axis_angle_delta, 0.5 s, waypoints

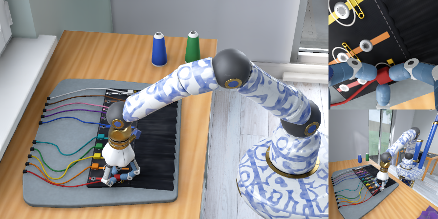R 590 7 31, 11 -1 -99, -36 93 -5, 18, tips 0 -17 132, 14 8 132, -15 9 132. Camera 546 1085 1245, -7 -75 -66, -99 11 -2

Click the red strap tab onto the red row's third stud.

position: 0.1 0.0 -1.0; rotation: -0.24 0.90 -0.37 0.1; gripper: 0.3; thumb: 0.0 0.4 -0.3; index: -0.6 -0.4 -0.4; middle: 0.6 -0.4 -0.4
